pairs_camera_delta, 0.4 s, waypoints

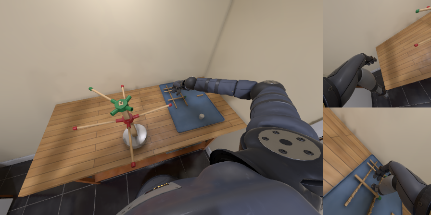R 110 -113 813, 2 49 87, -44 -78 45, 16, tips 15 31 125, 23 62 126, 6 62 125, -10 40 66, -22 39 60. L -519 131 243, 0 62 78, 42 71 -57, 96, tips 15 12 123, 21 -106 124, 4 -106 125, -13 -107 122, -28 -104 102. Base. Camera 666, 0 -62 -78

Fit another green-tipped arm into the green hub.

R: position x=+22 y=+12 z=+37 rotation rx=-0.4 ry=+2.4 rz=+11.0 grip=+1 thumb thumb_x=+0 thumb_y=+0 thumb_z=+0 index index_x=-1 index_y=-1 index_z=+0 middle middle_x=+0 middle_y=-1 middle_z=+0 ring ring_x=+0 ring_y=+0 ring_z=+0 little little_x=+1 little_y=+0 little_z=-1 | L: position x=+0 y=+0 z=+0 | base forward=+0 left=+0 turn_left=+0.0
